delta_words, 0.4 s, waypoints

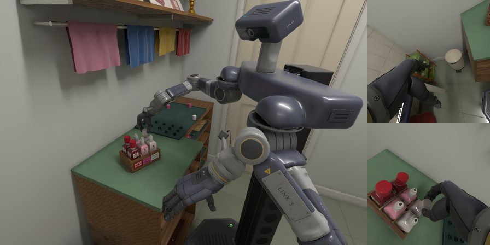R -198 509 901, 0 100 0, -87 0 49, 23, tips 16 26 125, 23 64 125, 7 64 125, -10 43 55, -22 42 51. L 34 413 328, 0 100 0, 100 0 5, 96, tips 15 12 123, 21 -106 124, 4 -106 125, -13 -107 122, -28 -104 102. Base. Camera 678, 2 45 89, 100 -4 0

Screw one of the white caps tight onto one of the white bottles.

R down 3 near 1 cw 46 close 15t504527491i498484494m499488495r500500500l500500500 L near 1 tipaway 0 B500500500
